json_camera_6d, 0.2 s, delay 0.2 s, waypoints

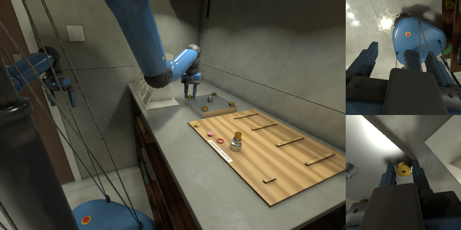R 95 -107 922, -1 89 46, -96 -13 23, 34. L -531 -55 817, -1 89 45, 100 5 -7, 94. Base. Camera 377, 1 -89 -46
{"right": {"position": [0.095, -0.107, 0.922], "rotation": [-0.266, 0.437, -0.859, -0.964, -0.130, 0.233], "gripper": 0.034}, "left": {"position": [-0.531, -0.055, 0.817], "rotation": [0.087, -0.452, 0.888, 0.996, 0.053, -0.071], "gripper": 0.094}, "base": [0.000, 0.000, 0.000]}

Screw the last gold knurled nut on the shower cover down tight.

{"right": {"position": [0.095, -0.105, 0.923], "rotation": [0.240, 0.446, -0.862, -0.971, 0.101, -0.218], "gripper": 0.034}, "left": {"position": [-0.531, -0.054, 0.817], "rotation": [0.095, -0.456, 0.885, 0.995, 0.057, -0.077], "gripper": 0.094}, "base": [0.000, 0.000, 0.001]}
